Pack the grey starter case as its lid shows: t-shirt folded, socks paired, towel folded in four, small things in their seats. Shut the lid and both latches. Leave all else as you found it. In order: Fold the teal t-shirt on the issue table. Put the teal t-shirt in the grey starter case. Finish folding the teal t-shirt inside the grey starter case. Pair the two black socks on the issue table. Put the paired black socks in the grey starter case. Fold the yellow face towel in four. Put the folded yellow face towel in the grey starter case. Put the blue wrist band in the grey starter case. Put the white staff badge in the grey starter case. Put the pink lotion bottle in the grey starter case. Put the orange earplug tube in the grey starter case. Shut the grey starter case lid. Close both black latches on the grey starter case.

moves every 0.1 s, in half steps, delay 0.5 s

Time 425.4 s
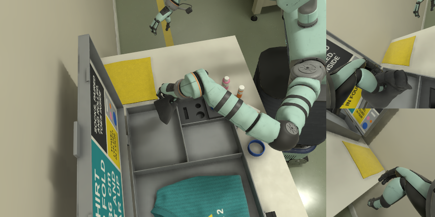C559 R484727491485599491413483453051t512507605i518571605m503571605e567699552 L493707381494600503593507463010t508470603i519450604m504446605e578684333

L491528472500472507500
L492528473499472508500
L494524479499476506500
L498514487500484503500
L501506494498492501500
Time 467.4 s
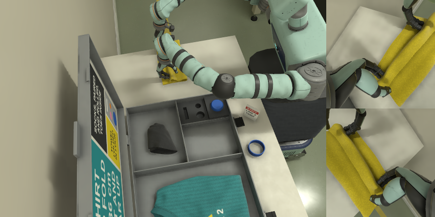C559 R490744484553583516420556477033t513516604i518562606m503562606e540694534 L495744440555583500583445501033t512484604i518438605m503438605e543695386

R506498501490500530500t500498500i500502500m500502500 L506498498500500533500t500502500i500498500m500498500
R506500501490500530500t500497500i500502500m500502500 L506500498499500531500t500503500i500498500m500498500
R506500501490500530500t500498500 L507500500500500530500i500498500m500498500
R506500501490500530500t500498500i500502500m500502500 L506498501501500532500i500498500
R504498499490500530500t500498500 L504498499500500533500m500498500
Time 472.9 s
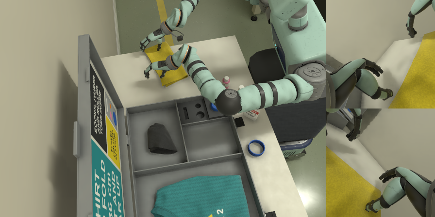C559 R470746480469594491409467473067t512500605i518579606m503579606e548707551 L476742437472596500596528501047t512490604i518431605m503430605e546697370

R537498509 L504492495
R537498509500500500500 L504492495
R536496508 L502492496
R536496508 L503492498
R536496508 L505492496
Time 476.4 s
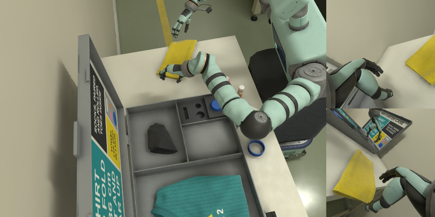C559 R507741500477594474437466430067t512499605i518579606m503579606e583688576 L496726419480598506593521471047t512490604i518431605m503430605e561688344

R510512503495476504500t500498499m500498500 L528482487499508496500
R508508501497484502500t500503500i500499500e490530500 L521486491499506496500e508498497
R507502502t500498500e493524500 Le506490501
R503498500500498500500t500498500
R503496500500498500500
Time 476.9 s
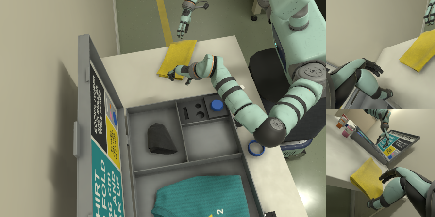C559 R511744501485592465463462415059t513505605i518576606m503577605e583693576 L505721413485599506590516459047t512490604i518431605m503430605e569684336

L503498498
hold
hold
hold
hold
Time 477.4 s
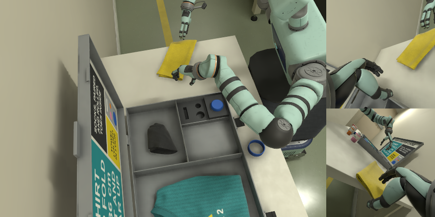C559 R512746502488591461472459413058t513504605i518575606m503575605e582698577 L508720412488599506588514456047t512490604i518431605m503430605e573682334

L500498500
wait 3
R500502497496500501500t500502500i500501500e494518499
R501508494490500503500t500507500i500497500m500498500e496540501
R500514493484500505500t500503500m500497500e504562505
R498520494480500507500t500504500i500498500e504576502
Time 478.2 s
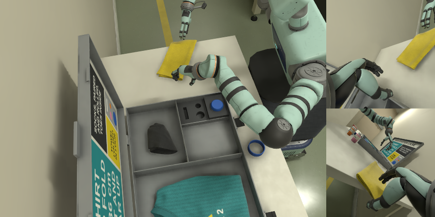C559 R512746502488591461472459413059t513504604i518575606m503575605e582698577 L508720412488599506589514456047t512490604i518431605m503430605e573682334

R498520494480500507500t500501500m500498500e504574499
R500514490482500506500t500503500i500497500m500495500e508570497
R500508490486502505500e504556495
R501504492490502503500t500504500i500497500m500495500e504540495
R501502492490500503500i500496500
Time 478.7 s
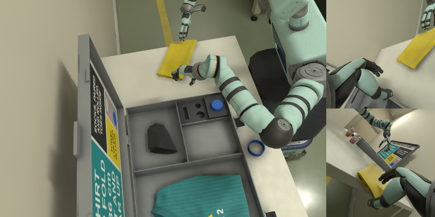C559 R511749500486587453474451417052t513508605i518573606m503573605e582705577 L508720412488599506589514456047t512490604i518431605m503430605e573682334

R498500491492500503500t500504500i500496500m500496500
R499500488494500502500i500495500e496534491
R499496488494500502500t500503500i500498500e494534489
R500496490t500509499i500494499m500497500e496524491
R500494493t500504500i500495500m500495500e497516492
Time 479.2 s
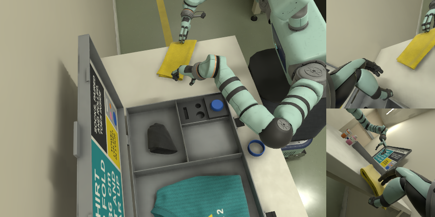C559 R511752498482579441476439425044t513512605i518569606m503567605e585720577 L508720412488599506589514456047t512490604i518431605m503430605e573682334

R502494496i500497500m500499500e495512494
R502494499t500508498i500493499m500496499e496510495
R502494499t501516496i500489497m500494498e496510495
R502494499t501518495i500488497m500493498e496510495
R503494498i500491498m500494499e496512495
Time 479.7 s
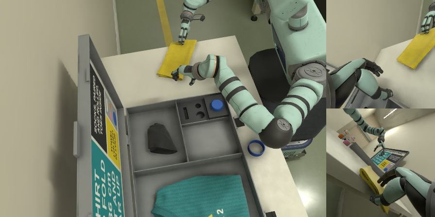C559 R510753495480576438477435428031t513519604i518562605m503563605e585728575 L508720412488599506589514456047t512490604i518431605m503430605e573682334

Rt501507498m500496500e496510495
R503494500503500500500t501506499i499494499m500496500e496506495
R503492500504500499500t501507498i499493498m500496499e495504496
R502494499506500498500t501508497i499492498m500495499e492502496
R502494499506500498500t501509497i500491497e492502496
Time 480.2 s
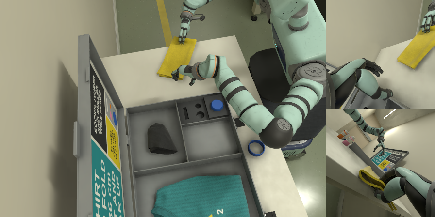C559 R510752495480576438477435428007t514534601i518551603m503555603e585730575 L508720412488599506589514456047t512490604i518431605m503430605e573682334

R502494499504500499500m500496499e495500496
R502494499504500499500t501510496i500491497m500496499e492502496
R502494499504500499500m500495499e494504495
R502496499504500499500t501511496i499490497e494506495
hold
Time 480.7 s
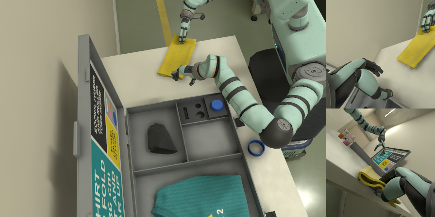C559 R510751495481578440476437426004t513534602i517550604m503551604e585731574 L508720412488599506589514456047t512490604i518431605m503430605e572682334

R503498498
Rt501512495i500489496m501495498
hold
hold
R502486496506500498500t501513495
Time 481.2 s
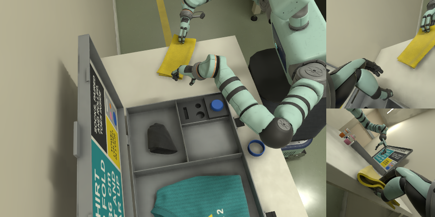C559 R509751495482581443476441423003t514534602i517549605m503549604e584731574 L508720412488599506589514456047t512490604i518431605m503430605e573682334

R500474493512500496500
R497464490516502495500
R498458484521502494500
R497456480522500493500
R496456478522500493500i499489496
R495458474522500493500
R493462470522500493500
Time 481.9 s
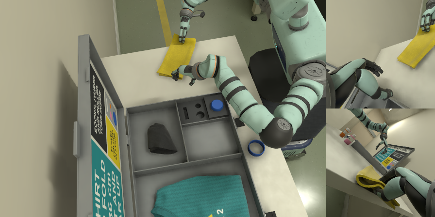C559 R509748494484583447475445421003t514534602i518549605m504549604e582727574 L508720412488599506589514456047t512490604i518431605m503430605e573682334

R491464469521500494500
R492468466521500494500
R492472463522500493500
R491478462525500493500
R491482462525500493500t501514494m500495498
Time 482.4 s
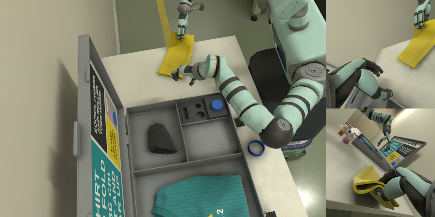C559 R508738489489593465471464411003t514534603i517549605m504549604e573712572 L508720412488599506589514456047t512490604i518431605m503430605e573682334

R489486463527500492500
R491488464527500492500i500489496
R492490463526500495500
R492492463526500495500
R491492464527500492500
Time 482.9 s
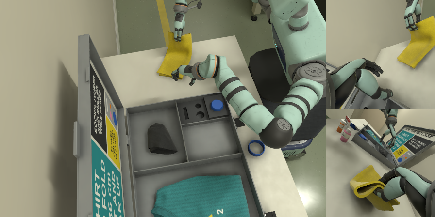C559 R505731480496599487469486406003t514533603i517548605m504548604e559705562 L508720412488599506589514456047t512490604i518431605m503430605e573682334

R491496462527500492500
R491500462525500493500
R490506460525500493500
R490514460525500493500
R491520462522500493500t501516494
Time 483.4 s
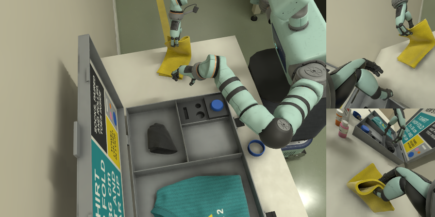C559 R502729471504599512469513406002t514533603i518548605m504548604e546698547 L508720412488599506589514456047t512490604i518431605m503430605e573682334

R492520466519500495500
R495516474515500496500
R498510484509500498500
R500504493506500501500m500495499
R502500499
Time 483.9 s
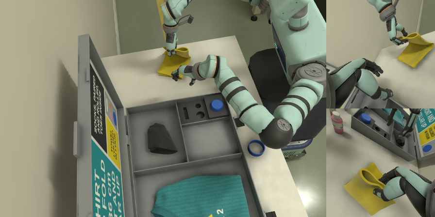C559 R498731461512592536472538412003t514532603i518547605m504548604e537692526 L508720411488599506589514456047t512490604i518431605m503430605e573682334

Ri498489496
Rt501517493m500495498
hold
hold
R502498503
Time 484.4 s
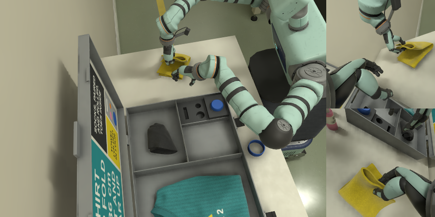C559 R497735455516587547473550417003t514532604i519547605m504548604e535692514 L508720411488599506589514456047t512490604i518431605m503430605e573682334

hold
hold
hold
R500500497502500499500
R498504491503500498500
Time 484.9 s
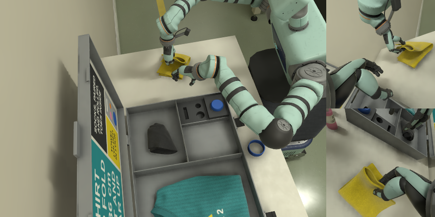C559 R497735455516586548473550418002t513532604i517547605m503547604e535692514 L508720411488599506589514456047t512490604i518431605m503430605e573682334

R498508487504500499500
R498512484507500500500
R497514482507500500500
R497514482504500499500
R496516485504500499500
R498516487
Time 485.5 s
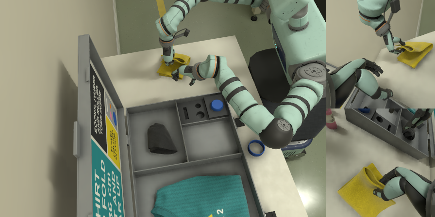C559 R496736454516586549474552418002t513532604i517547605m503547604e535692512 L508720411488599506589514456047t512490604i518431605m503430605e573682334

R499516488
R500516490500500500500
R501514492
R499508496
R502502499501500502500
